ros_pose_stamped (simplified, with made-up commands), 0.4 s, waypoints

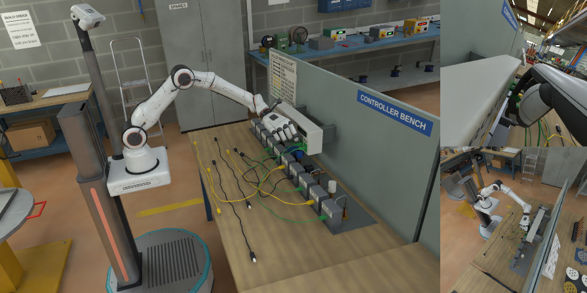R 808 -157 187, 36 -35 -87, 4 -92 39, 0, tips 28 52 154, 26 82 157, 9 64 88, -14 61 79, -31 60 72. Base. Camera 238 -1368 912, 15 87 -47, 97 -22 -11
pose: {position: {x: 0.8082, y: -0.1572, z: 0.1870}, orientation: {x: 0.965, y: 0.055, z: 0.173, w: 0.191}}
gripper: {position: 0.0000}
thumb: {thumb_x: 0.0275, thumb_y: 0.0521, thumb_z: 0.1543}
index: {index_x: 0.0255, index_y: 0.0821, index_z: 0.1566}
middle: {middle_x: 0.0093, middle_y: 0.0644, middle_z: 0.0882}
ring: {ring_x: -0.0145, ring_y: 0.0612, ring_z: 0.0789}
little: {little_x: -0.0313, little_y: 0.0599, little_z: 0.0716}
base: {forward: 0.0000, left: 0.0000, turn_left: 0.000}

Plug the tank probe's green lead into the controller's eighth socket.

pose: {position: {x: 0.8139, y: -0.1549, z: 0.1882}, orientation: {x: 0.966, y: 0.029, z: 0.167, w: 0.196}}
thumb: {thumb_x: 0.0287, thumb_y: 0.0613, thumb_z: 0.1501}
index: {index_x: 0.0266, index_y: 0.0737, index_z: 0.1524}
middle: {middle_x: 0.0093, middle_y: 0.0644, middle_z: 0.0875}
ring: {ring_x: -0.0146, ring_y: 0.0617, ring_z: 0.0779}
little: {little_x: -0.0306, little_y: 0.0598, little_z: 0.0716}
